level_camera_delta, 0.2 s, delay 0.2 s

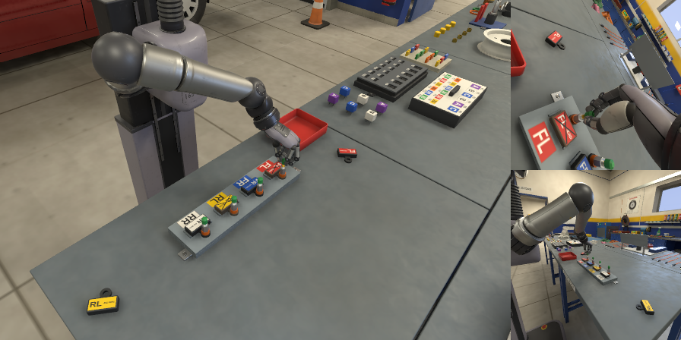R 102 592 690, -1 100 0, 93 1 -38, 5, tips 12 29 104, 20 46 105, 5 48 105, -8 36 47. Base. Camera 1524, 3 68 74, 100 -4 0

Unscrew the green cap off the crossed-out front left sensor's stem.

R476473523500539500495t500506498i499496498m500497499r500500500 B500500500
